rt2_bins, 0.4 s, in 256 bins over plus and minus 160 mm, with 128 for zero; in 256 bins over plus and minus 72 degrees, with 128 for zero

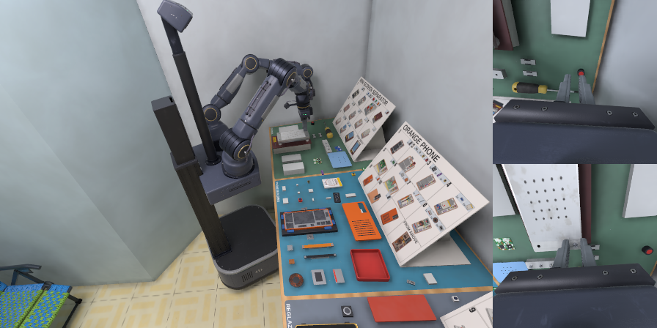R 508 -34 90, 0 -2 -100, 42 91 -2, 19. L 620 104 122, 0 0 -100, 42 91 0, 14. Base. Camera -142 -1081 766, 21 79 -57, 91 -37 -19

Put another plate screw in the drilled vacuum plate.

0 129 127 137 128 128 128 211 128 128 128 128 128 128 223 128 128 128
